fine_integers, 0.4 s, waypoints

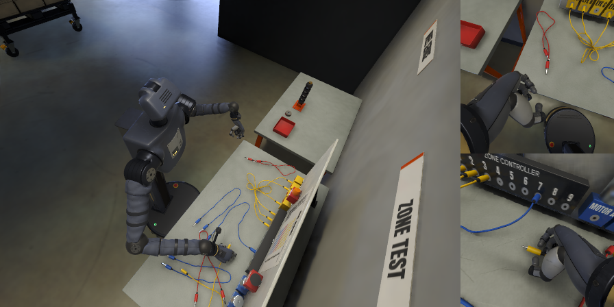R 544 -297 -4, 9 39 -92, 98 -22 0, 14, tips 17 27 106, 17 67 108, 7 44 74, -10 41 66, -22 39 59. L 357 377 139, -18 -59 -79, -84 -33 43, 13, tips 17 -27 106, 17 -67 108, 6 -43 74, -10 -40 66, -22 -39 59. Base. Camera 492 -571 1311, -9 57 -82, 95 30 11
54363,-29681,-357,-22226,-17782,-4664,1365,1722,2681,10618,1730,6709,10762,650,4383,7410,-1023,4051,6605,-2169,3883,5941,35658,37742,13897,21362,-12874,2102,1319,1728,-2716,10644,1716,-6731,10791,590,-4338,7396,-979,-4011,6615,-2172,-3902,5922,0,0,0

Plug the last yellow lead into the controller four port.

54379,-29685,-369,-22235,-17780,-4672,587,1728,3220,10617,1730,6209,10762,650,4388,7423,-1025,4050,6609,-2110,3889,5912,35665,37736,13898,21361,-12873,2100,1329,1657,-2700,10603,1720,-6695,10794,575,-4366,7356,-987,-4039,6552,-2154,-3902,5927,1,0,5
